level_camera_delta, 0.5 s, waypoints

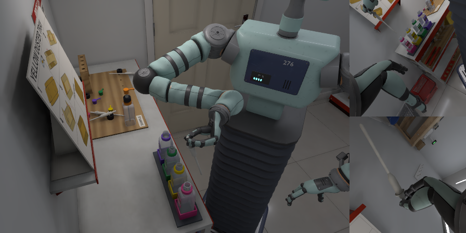R 48 501 486, -93 0 -36, 36 0 -93, 2, tips 13 31 104, 19 45 106, 3 46 106. L 408 697 428, 0 100 0, 100 0 4, 81, tips 13 10 103, 18 -89 104, 3 -90 105. Base. Camera 879, 1 65 76, 100 -1 0

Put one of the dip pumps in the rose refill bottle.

R510523503491503523498t502513496i499492497m501493497 L500500500 B500500500
